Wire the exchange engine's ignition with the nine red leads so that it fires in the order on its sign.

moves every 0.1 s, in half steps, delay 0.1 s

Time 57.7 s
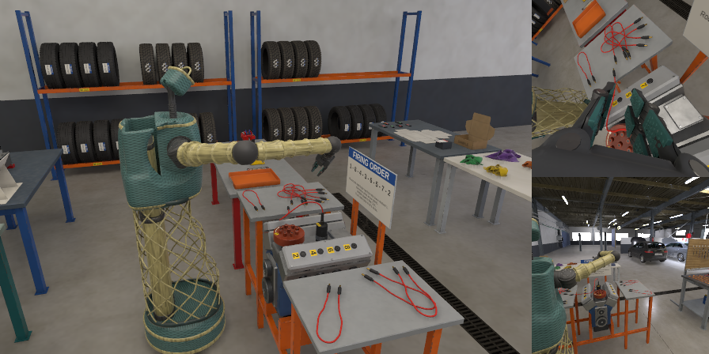C522 R564686754480578559568555451028e471632664

R455508577501544530500e489496491
R454508576501544530500
R455508574501544530500
R454508576502544531500
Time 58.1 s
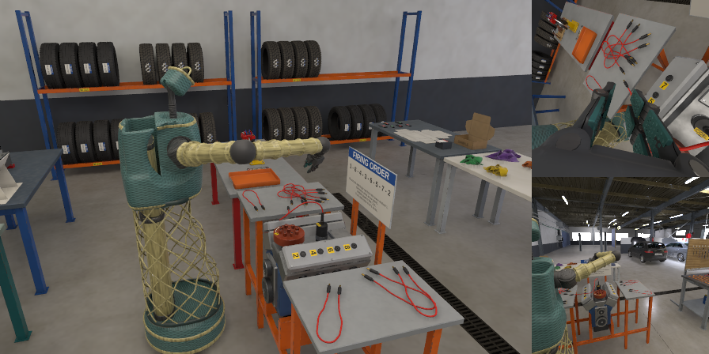C522 R556688768483574565540566436028e469630663

R454508576504542533500
R456510573504540533500
R459514570504540533500e504490507
R464526563504538533500e507496507
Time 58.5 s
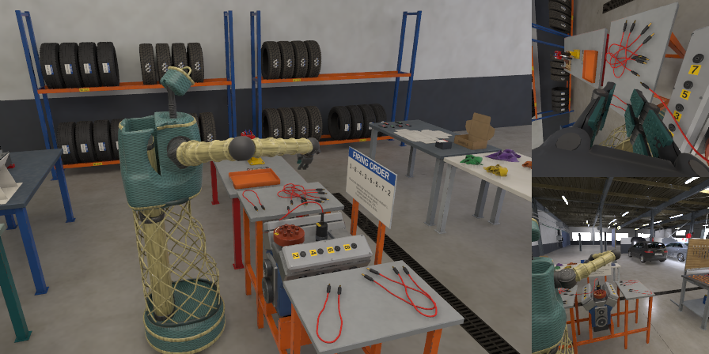C522 R547690784487569571501572430028e468627664

R467538555505538534500e508500509
R474554545505540537500
R478568538505538537500
R481578532508538537500
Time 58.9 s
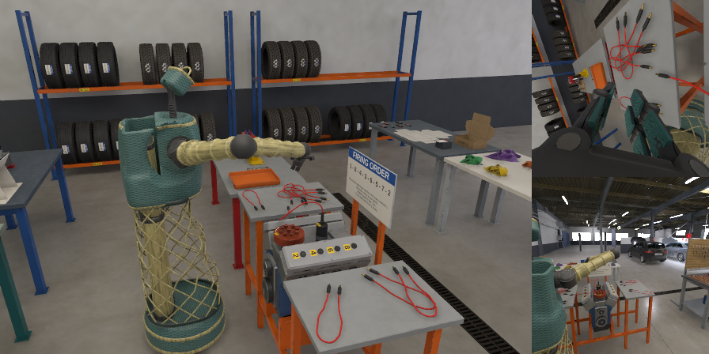C522 R540697796491564576463569437028e470626666

R481582529508538537500
R481582527506536538500
R484578527506534538500e524536513
R484578529506534538500e524546510
